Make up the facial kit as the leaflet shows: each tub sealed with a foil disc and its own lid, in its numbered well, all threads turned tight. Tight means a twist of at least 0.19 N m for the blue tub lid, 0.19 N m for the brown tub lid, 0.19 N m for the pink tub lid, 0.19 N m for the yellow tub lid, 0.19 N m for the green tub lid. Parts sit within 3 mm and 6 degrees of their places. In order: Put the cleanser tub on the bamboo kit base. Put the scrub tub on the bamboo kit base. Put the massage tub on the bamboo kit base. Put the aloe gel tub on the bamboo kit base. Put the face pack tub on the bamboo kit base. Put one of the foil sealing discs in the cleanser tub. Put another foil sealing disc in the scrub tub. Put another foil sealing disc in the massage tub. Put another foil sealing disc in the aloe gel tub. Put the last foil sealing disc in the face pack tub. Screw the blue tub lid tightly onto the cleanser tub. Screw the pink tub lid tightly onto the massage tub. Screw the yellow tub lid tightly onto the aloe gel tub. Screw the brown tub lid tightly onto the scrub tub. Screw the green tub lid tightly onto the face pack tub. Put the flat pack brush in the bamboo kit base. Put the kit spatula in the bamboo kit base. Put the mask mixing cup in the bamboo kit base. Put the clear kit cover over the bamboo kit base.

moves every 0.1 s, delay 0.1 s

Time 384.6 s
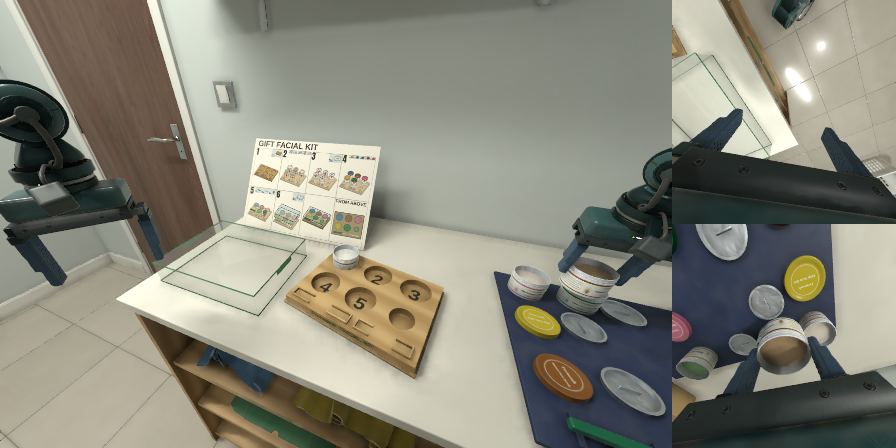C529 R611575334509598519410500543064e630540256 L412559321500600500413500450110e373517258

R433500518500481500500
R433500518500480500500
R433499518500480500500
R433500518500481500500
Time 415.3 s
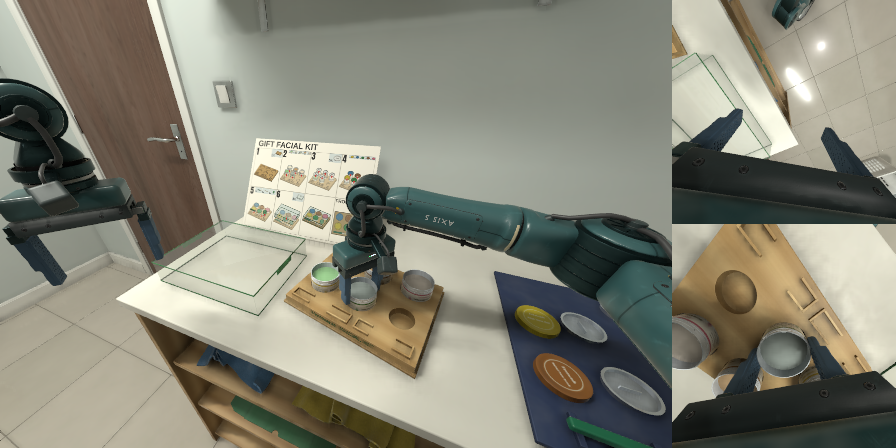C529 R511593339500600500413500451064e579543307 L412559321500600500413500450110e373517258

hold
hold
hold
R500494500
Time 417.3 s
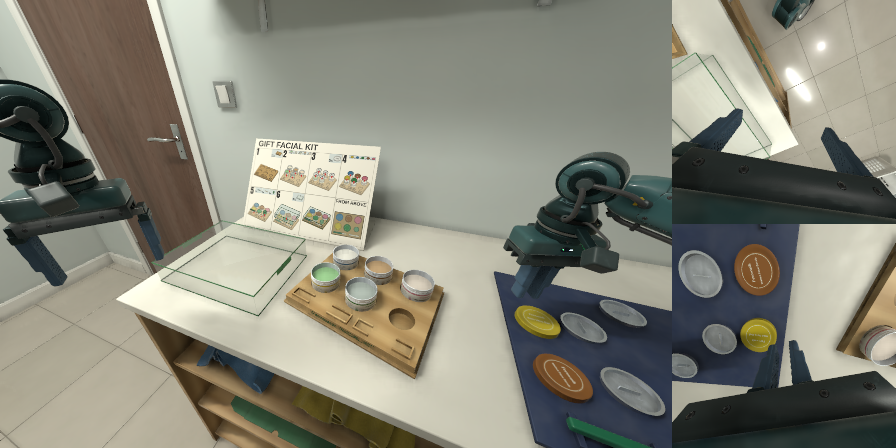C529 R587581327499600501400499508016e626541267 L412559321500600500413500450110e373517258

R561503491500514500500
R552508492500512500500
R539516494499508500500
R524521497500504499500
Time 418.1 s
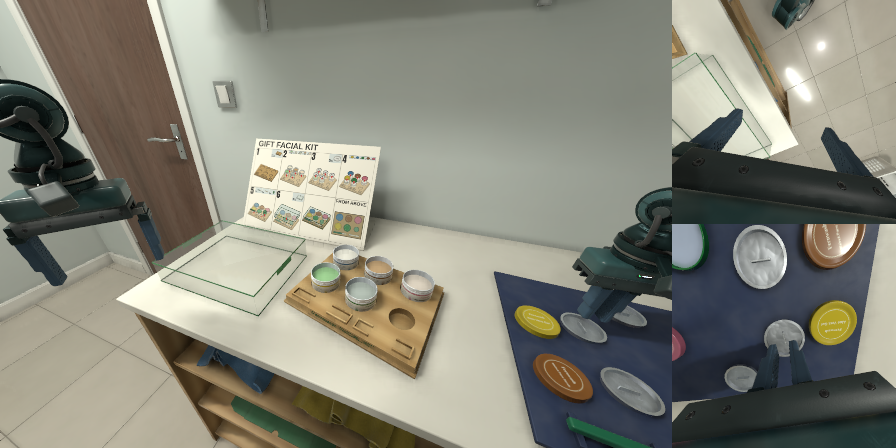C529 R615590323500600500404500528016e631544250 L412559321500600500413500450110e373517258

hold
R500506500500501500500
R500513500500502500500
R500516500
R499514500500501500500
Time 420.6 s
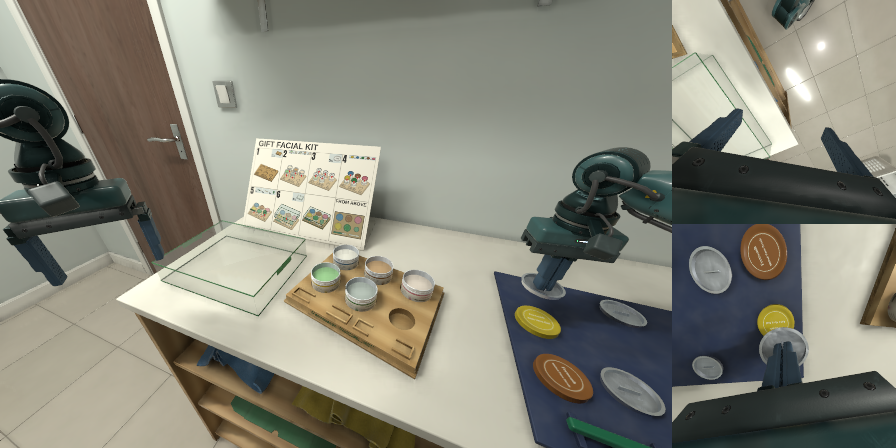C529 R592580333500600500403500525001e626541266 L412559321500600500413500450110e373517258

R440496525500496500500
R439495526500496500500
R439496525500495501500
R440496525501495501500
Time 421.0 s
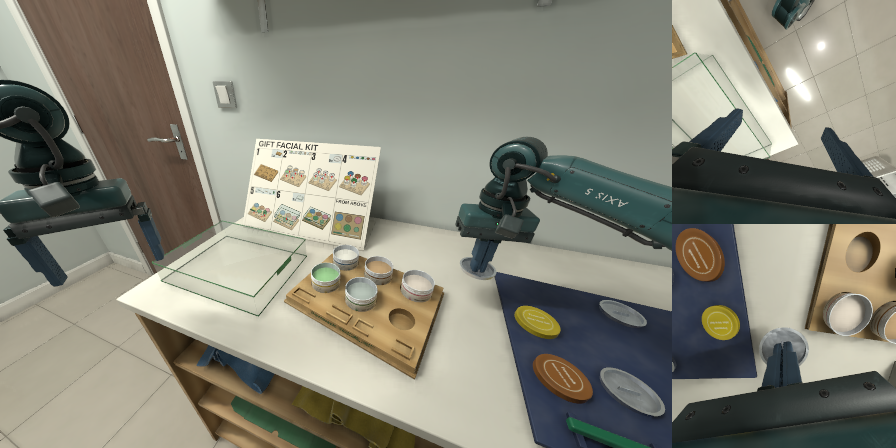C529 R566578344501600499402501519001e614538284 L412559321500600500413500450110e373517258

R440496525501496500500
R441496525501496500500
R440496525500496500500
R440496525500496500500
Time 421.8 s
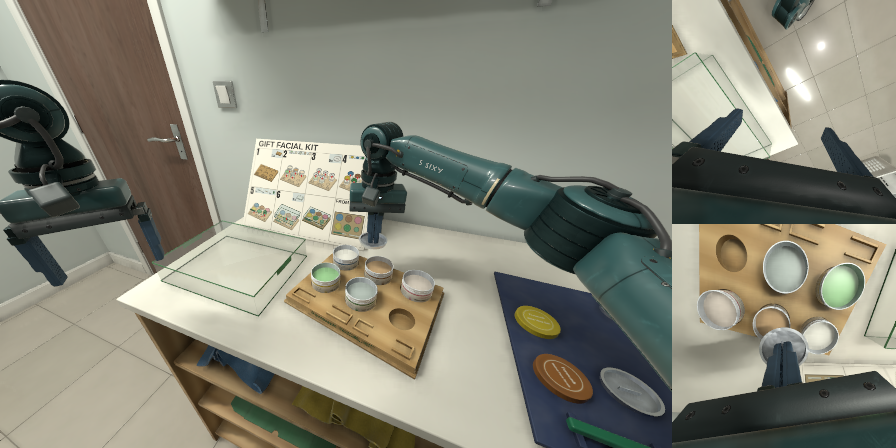C529 R517575364500600499400500508001e569534309 L412559321500600500413500450110e373517258

R466507515501498500500
R481512510
R493514505
R499509502
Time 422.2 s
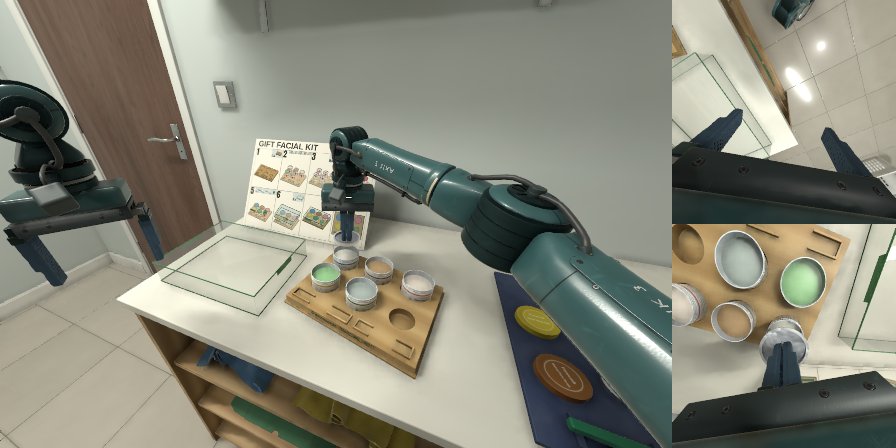C529 R505579369500600500400500505001e549534310 L412559321500600500413500450110e373517258

hold
hold
R500507501503500501500
R500514503505500502500
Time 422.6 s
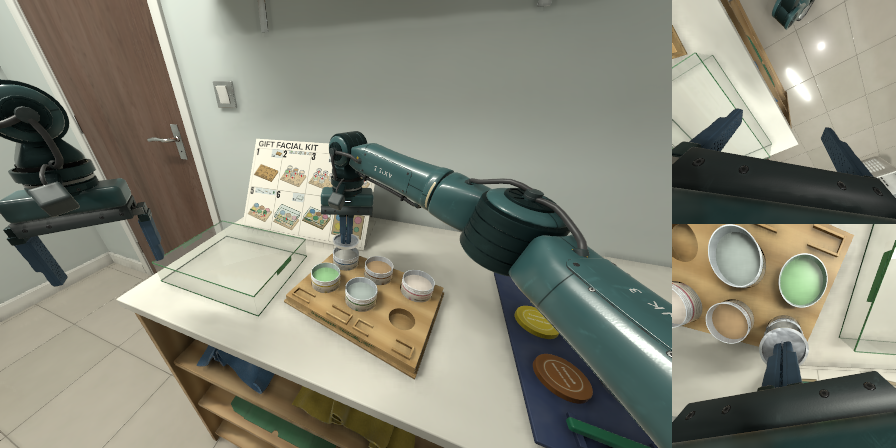C529 R505580370500600501400500505001e549535310 L412559321500600500413500450110e373517258

R501517503505500502500
R500513502504500502500
R500509501
R500507500
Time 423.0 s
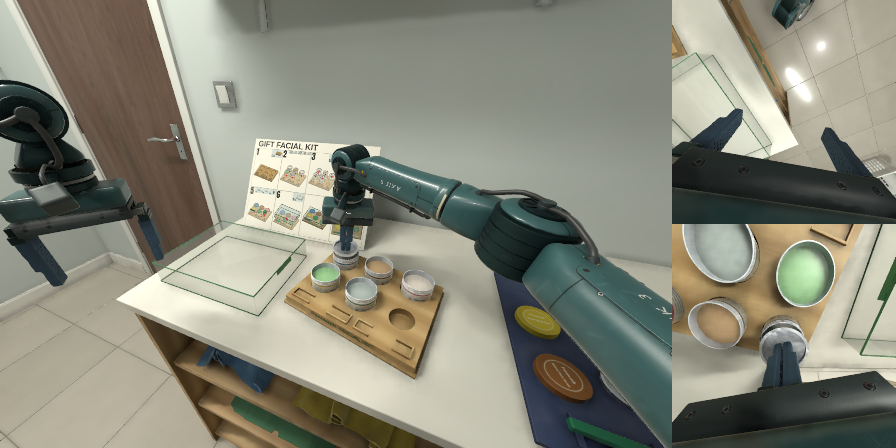C529 R505586370497600507400497505001e555538310 L412559321500600500413500450110e373517258

R501504498
R502502497
R502501498500500497500
R501501499500500495500
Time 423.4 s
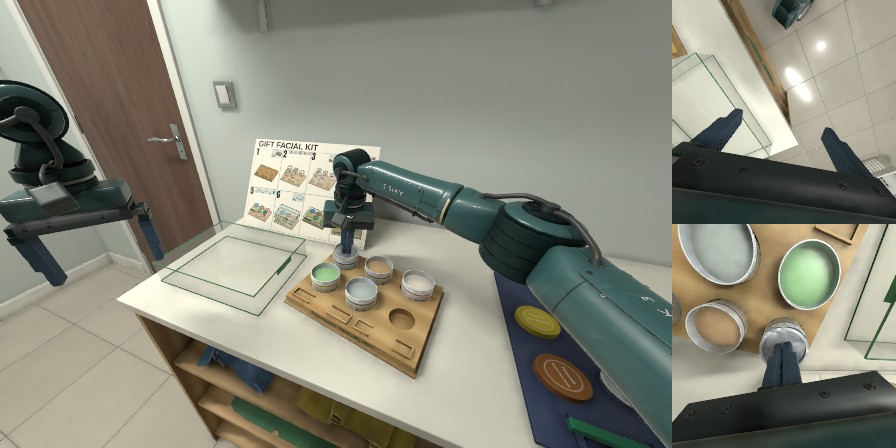C529 R505588370497600507400497505001e557539311 L412559321500600500413500450110e373517258

R498500499499500496500
R498501499497500498500
R499502499495500500500
R499504499494500502500
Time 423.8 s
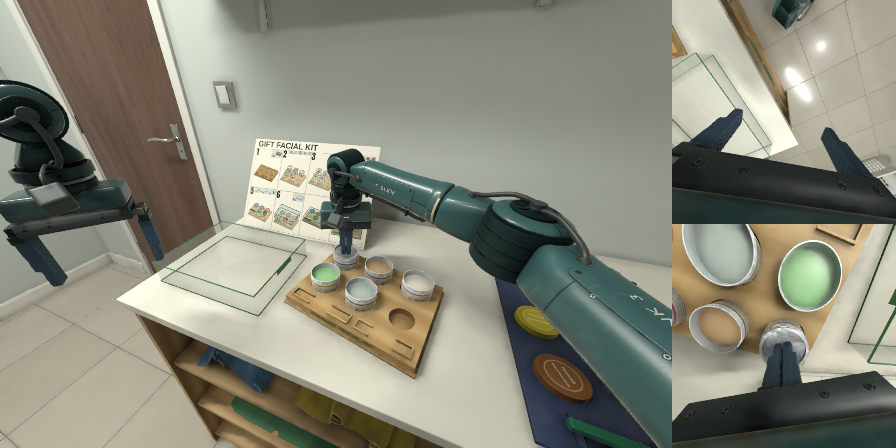C529 R505588370502600505400502505001e553539310 L412559321500600500413500450110e373517258

R500505500496500502500
R501505500498500501500
R501505500
hold
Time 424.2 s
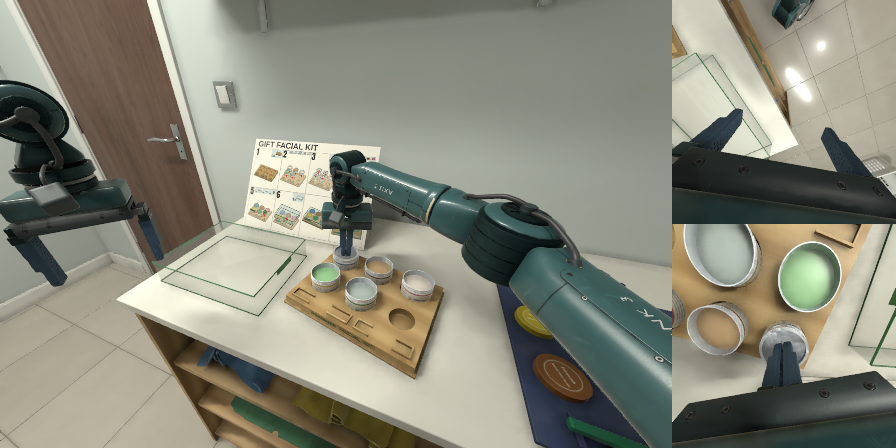C529 R505590369500600500400500505001e551540310 L412559321500600500413500450110e373517258

hold
R500501500500500500510
R500501500500500500509
hold
hold
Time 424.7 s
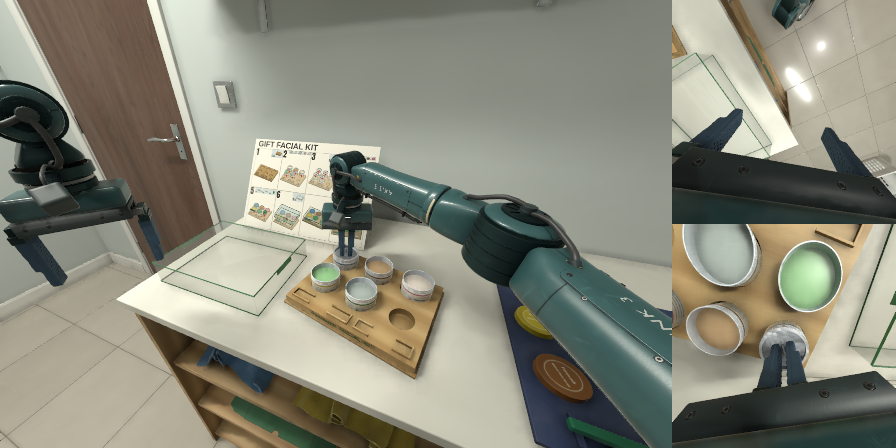C529 R505590370500600500400500505010e551540310 L412559321500600500413500450110e373517258

R501494500500500500506
R503484499
R513477496500503500500
R530480492500507500500
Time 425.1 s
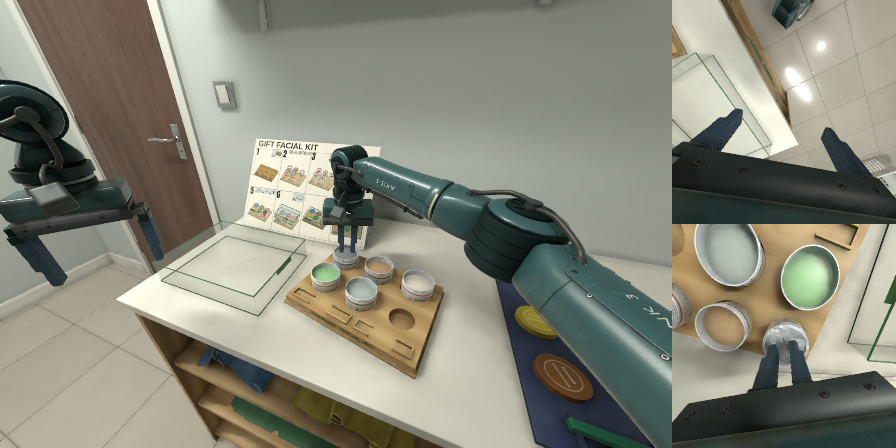C529 R506586369500600500400500506016e551538310 L412559321500600500413500450110e373517258

R548487488500513500500
R559494484500520501500
R564498482499526501500
R566501482499528500500
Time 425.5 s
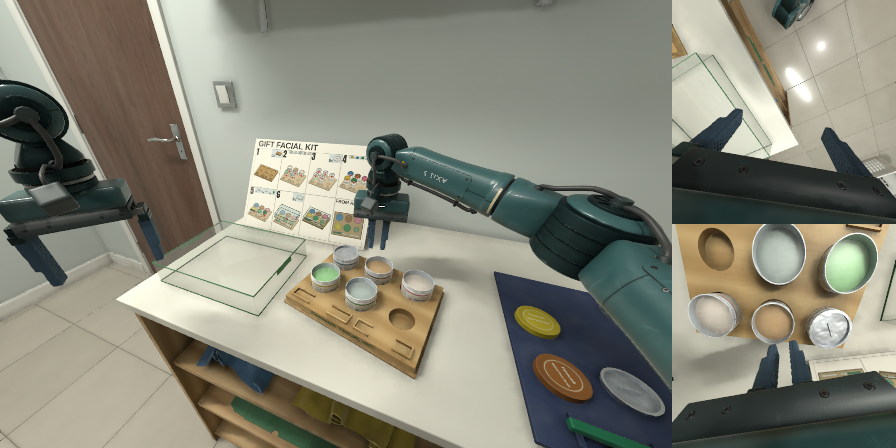C529 R526581364500600501404499528016e572536309 L412559321500600500413500450110e373517258

R565501482499528500500
R565500482500528500500
R565500482500528500500
R564500482499528500500
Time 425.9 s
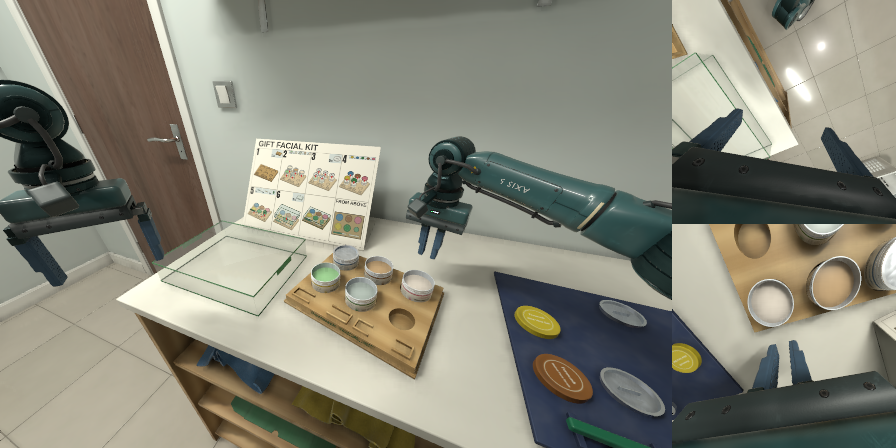C529 R553581356500600501423499563016e596538299 L412559321500600500413500450110e373517258

R564501482499528500500e539499466
R565500482499528500500
R565500482500528500500
R565500482500528500500
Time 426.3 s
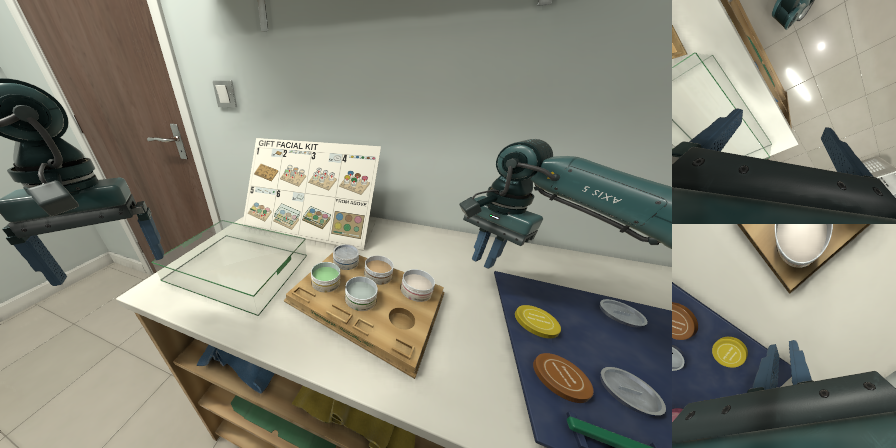C529 R580580349500600500455500589016e613538285 L412559321500600500413500450110e373517258

R564501482500528500500
R564500482499528500500
R564500482499528500500
R565500483500528500500
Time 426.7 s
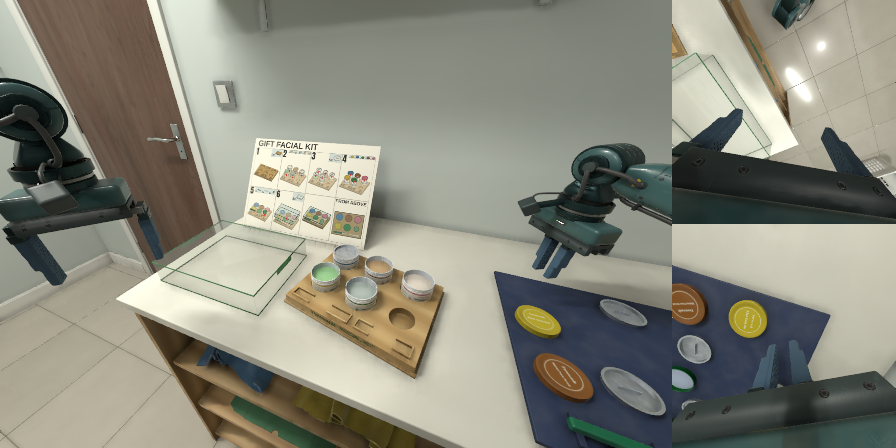C529 R607581341500600500494500600016e623540271 L412559321500600500413500450110e373517258

R564501483500526500500
R562502483500524500500
R554508485500520500500
R540516489500513500500
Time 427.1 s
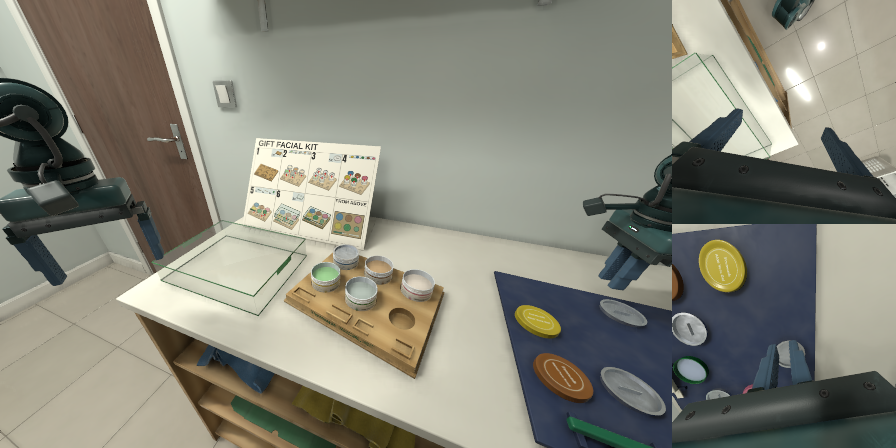C529 R634581334499600500530500595016e628541262 L412559321500600500413500450110e373517258

R526521493500506499500
R512520497500502499500
R503514500
hold
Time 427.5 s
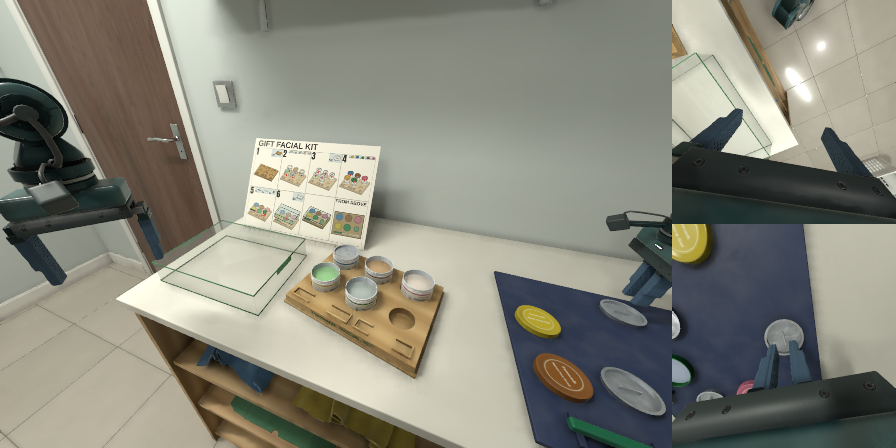C529 R643589331500600500538500592016e629543258 L412559321500600500413500450110e373517258

hold
hold
hold
R500507500500501500500
R500514500500502500500
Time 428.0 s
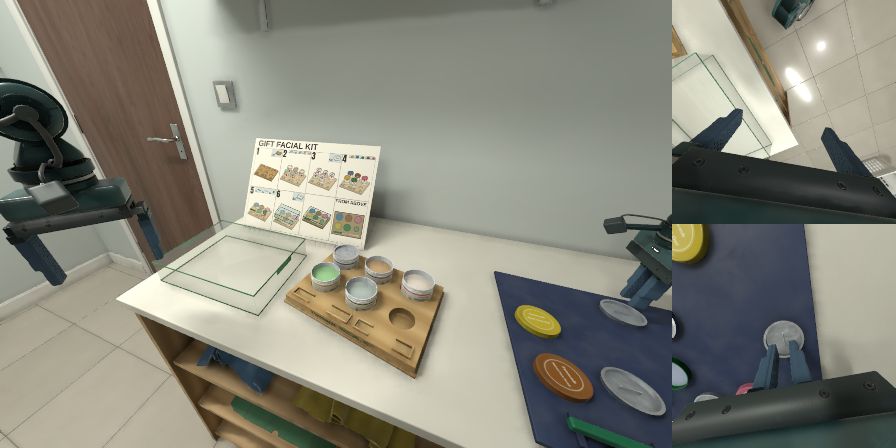C529 R643590331500600500538500592016e629543258 L412559321500600500413500450110e373517258

R501517500500502500500
R501515500
R500512500500501500500
R499509500
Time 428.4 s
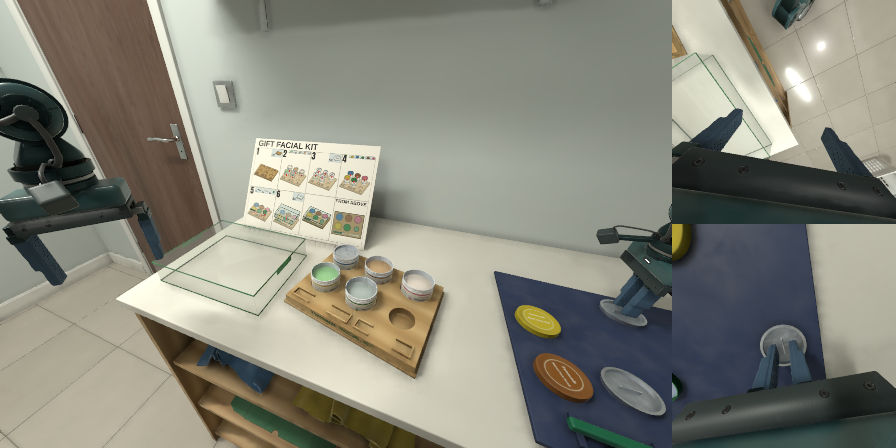C529 R643596331500600500541500591016e629544258 L412559321500600500413500450110e373517258

R500505500
R500502500
hold
R500500500500500500484
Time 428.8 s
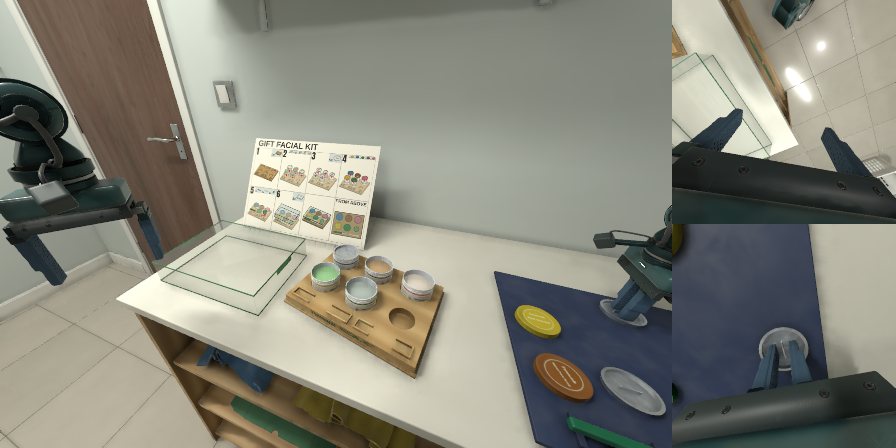C529 R643598331500600500541500591016e629545258 L412559321500600500413500450110e373517258

hold
hold
hold
hold
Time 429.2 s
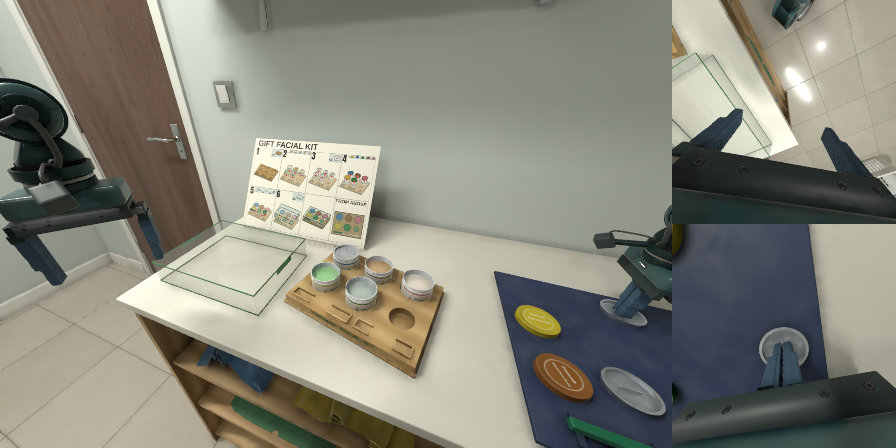C529 R643598331500600500541500591001e629545258 L412559321500600500413500450110e373517258

hold
R499487500
R497474500500499500500e500491501 Le500499500
R489463502500496500500
R477461505500493500500
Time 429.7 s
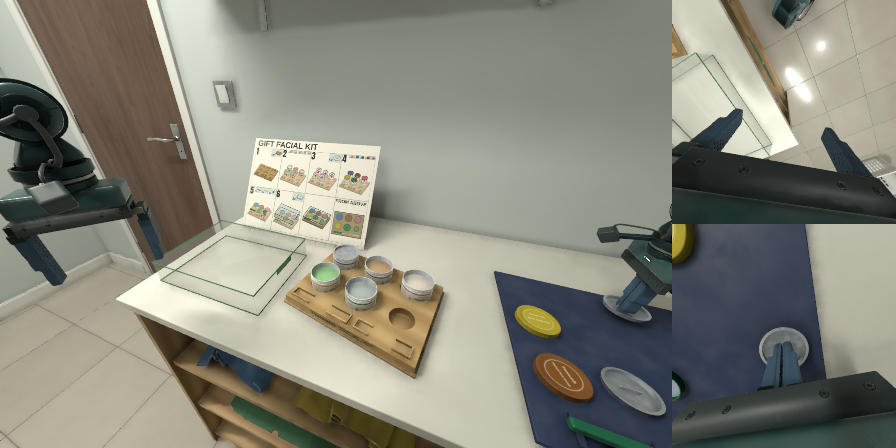C529 R642593331500600500541500591001e629544258 L412559321500600500413500450110e373517258

R460469509500489500500
R446481512500486500500
R438491514500484500500
R436494514500483500500
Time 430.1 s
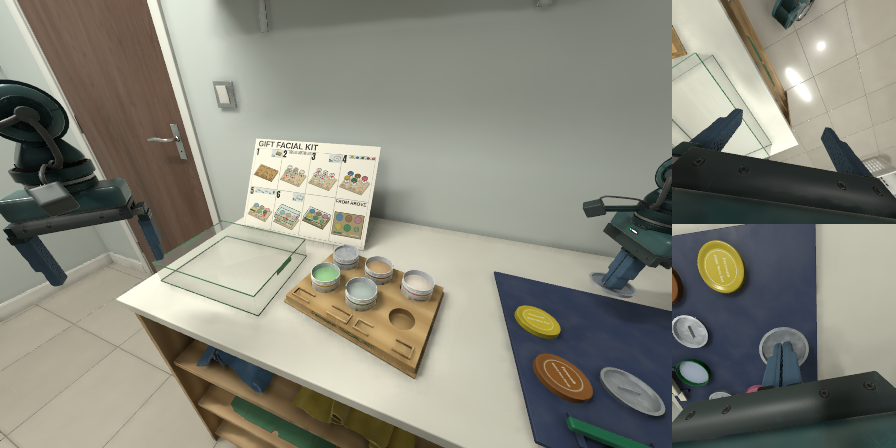C529 R627581335500600500527500596001e628541261 L412559321500600500413500450110e373517258

R436496514499483500500e488494524
R435496514499483500500
R436496514500483500500
R436496514500482500500
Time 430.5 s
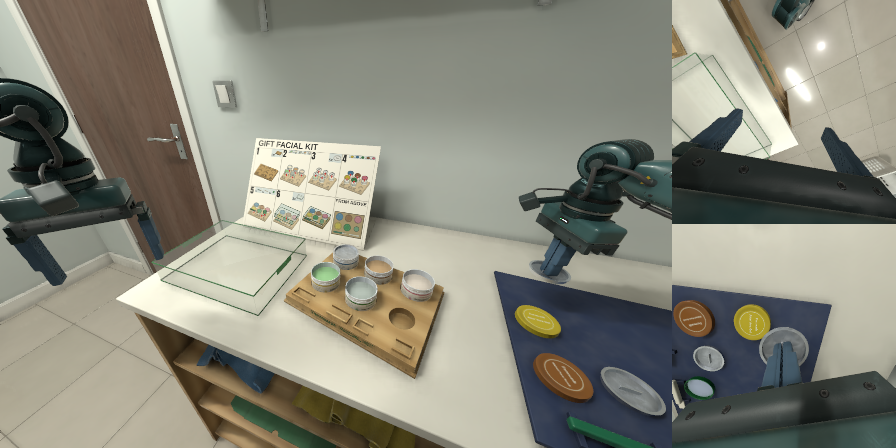C529 R600578341500600500503500600001e623538271 L412559321500600500413500450110e373517258

R436496515500483500500
R435496515500483500500
R436496514500483501500
R436496514500483501500
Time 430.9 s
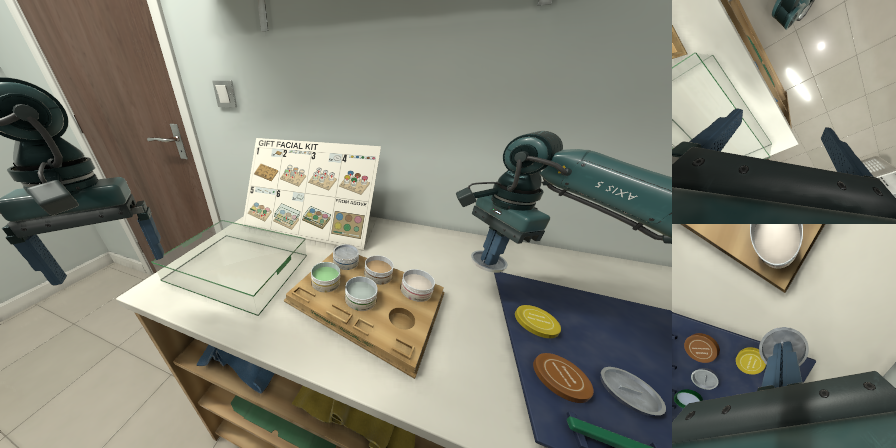C529 R573577347501600500477500597001e613537285 L412558321500600500413500450110e373517258

R436496514500483500500
R435496514500483500500
R438496514501484500500
R443498513501487501500
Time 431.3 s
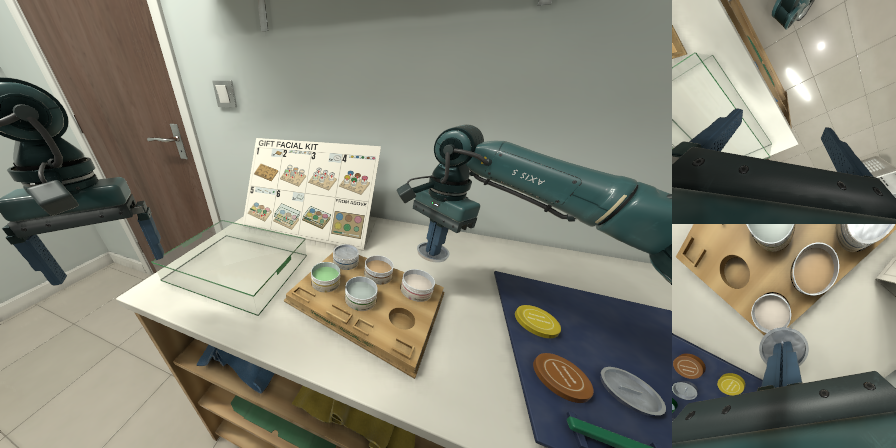C529 R547575353501600499454501589001e596535299 L412558321500600500413500450110e373517258

R453502510500491501500
R464507508500495500500
R478511505
R490513503
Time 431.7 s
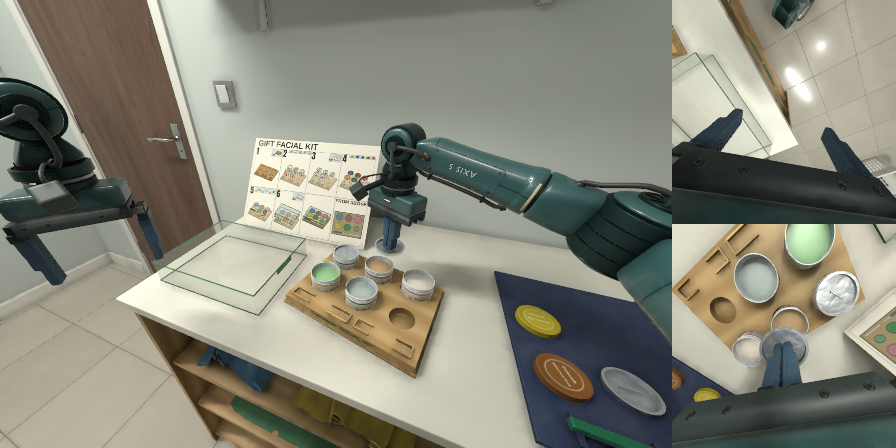C529 R526576357500600499442501581001e579535306 L412558321500600500413500450110e373517258

R498509501
hold
hold
hold
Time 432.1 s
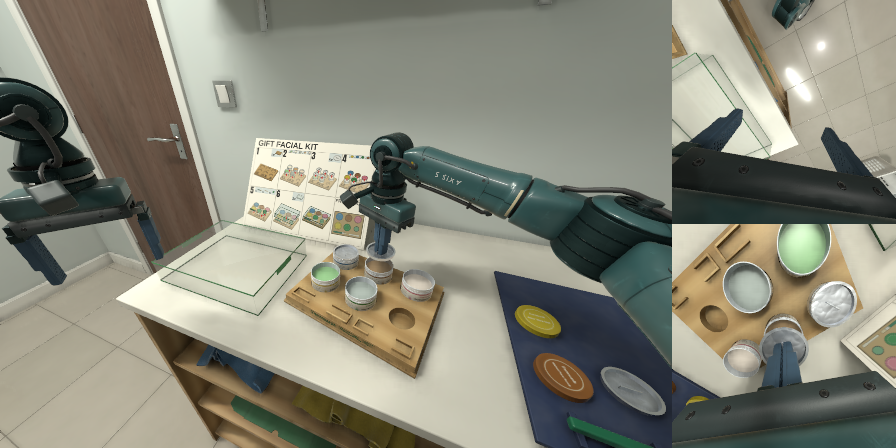C529 R524579358500600500442500581001e577536307 L412558321500600500413500450110e373517258

R500508501503499501500
R499516501505499502500
R500517502505500502500e509506498
R500513502504501501500e507503498
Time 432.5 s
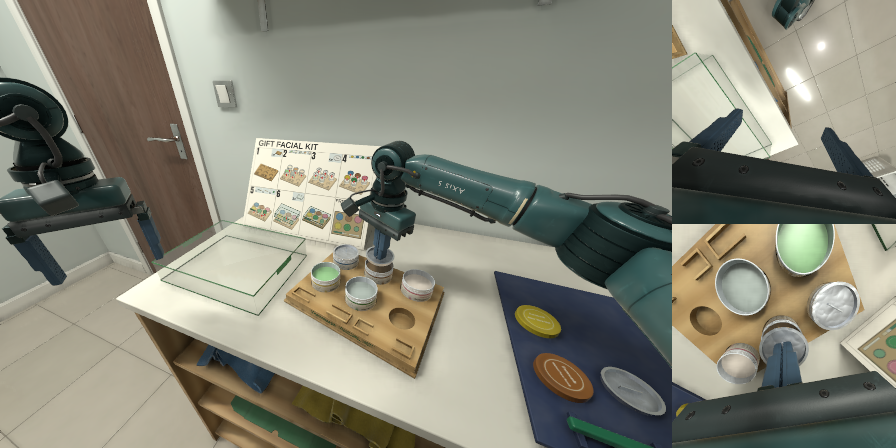C529 R524584358499600504441496581001e579538307 L412558321500600500413500450110e373517258

R499509501503500501500
R500507500
R502504498500500500500
R502502496
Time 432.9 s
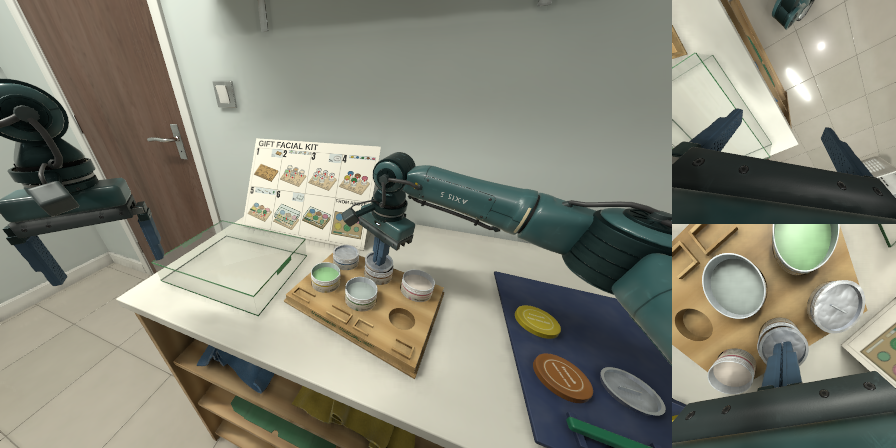C529 R524587358498600508441492581001e582540306 L412559321500600500413500450110e373517258

R501501497500500497500
R500501499499500495500
R498501500498500496500
R498502499497500498500
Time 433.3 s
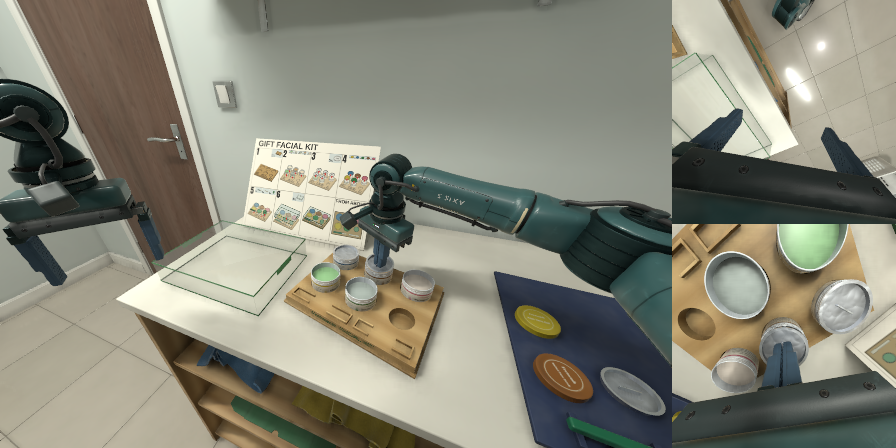C529 R524588357502600507441496581001e581539306 L412559321500600500413500450110e373517258

R499502499496500501500
R500503500494500503500
R501503501
R500503501
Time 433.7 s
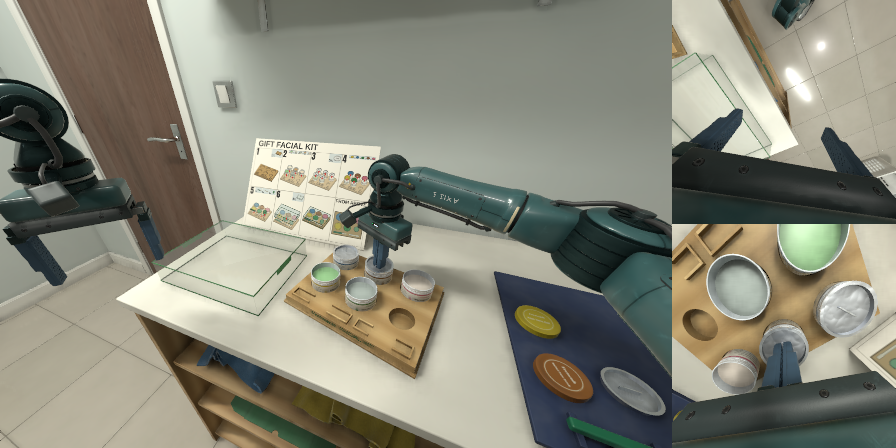C529 R524589357501600500441500581001e579540307 L412559321500600500413500450110e373517258

R500502500
hold
hold
R501502500500500500510
R501502500500500500509
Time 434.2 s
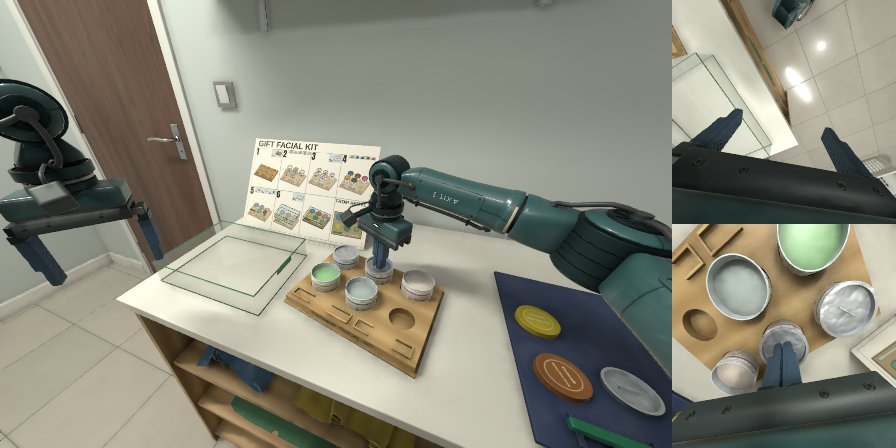C529 R524589357500600500441500581001e579540307 L412559322500600500413500450110e373517258

hold
hold
R501494500500500500505
R502484498
